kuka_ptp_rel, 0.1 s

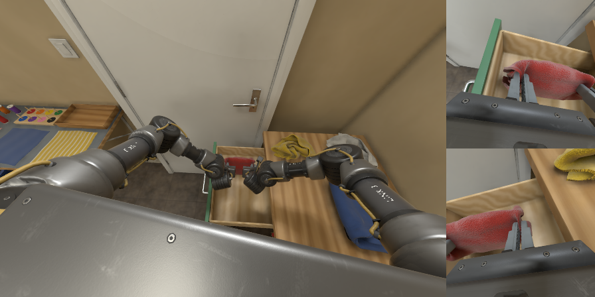R joints 62 8 -124 87 -25 -71 142, 527 -71 788, 73 -1 -68, 6 -99 8, 5. L joints 61 8 -124 90 -32 -75 -20, 506 80 789, 73 4 -68, 10 -99 5, 6. Torso joints 850. Base. Head 12 56. Camera 120 15 1534, 55 12 -83, 21 -98 0

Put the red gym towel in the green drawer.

R: PTP_REL {A1 -0.37, A2 -0.04, A3 -0.61, A4 0.39, A5 0.56, A6 -0.67, A7 0.13}
R: GRIP(4.1)
L: PTP_REL {A1 -0.54, A2 -0.20, A3 -0.35, A4 0.16, A5 0.23, A6 -0.70, A7 0.20}
L: GRIP(4.6)
